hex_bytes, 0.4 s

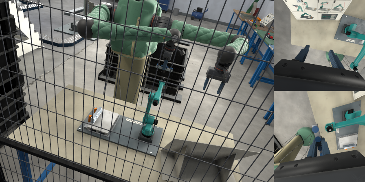R 275 553 1191, -1 100 0, -29 0 -96, 15. L 505 527 943, -1 100 0, -96 -1 27, 66. Base. Camera 929, 9 54 84, 99 -17 0

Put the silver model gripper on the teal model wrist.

8978207938018117D2FFF80280A7FC800800800668800800800
